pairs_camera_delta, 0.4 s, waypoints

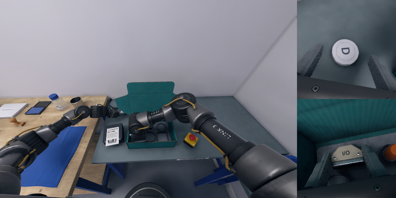R -58 191 727, -3 5 100, 100 -4 4, 53. L -226 98 802, 47 9 88, 77 44 -46, 81. Base. Camera 1525, 0 -72 -69

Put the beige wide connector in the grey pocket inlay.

R: position x=+0 y=+4 z=+4 grip=-11 | L: position x=+0 y=+0 z=+0 rotation rx=+0.0 ry=+0.0 rz=+0.1 | base forward=+0 left=+0 turn_left=+0.0
